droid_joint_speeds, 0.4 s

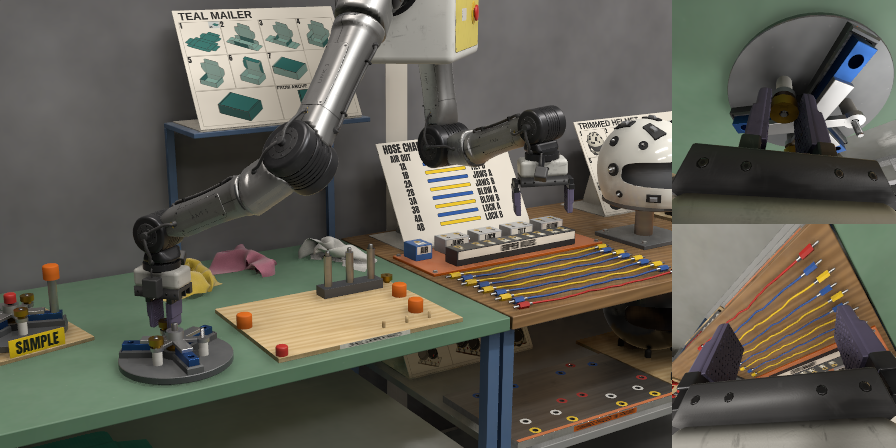R joints -3 -2 -139 106 3 -110 35, -253 0 222, -4 -4 -100, 96 26 -5, 94. L joints 9 40 -28 71 44 -67 -84, 400 444 70, 0 0 -100, -100 4 0, 26. Torso joints 604. Base. Camera -420 1914 672, 30 -92 -25, -95 -30 -2

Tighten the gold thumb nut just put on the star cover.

[0.00, 0.00, 0.00, 0.00, 0.00, 0.00, 0.00, 0.00, 0.19, 0.19, -0.49, 0.00, 0.25, 0.19, -1.88, 0.81, 0.000, 0.000, 0.000, 0.000]
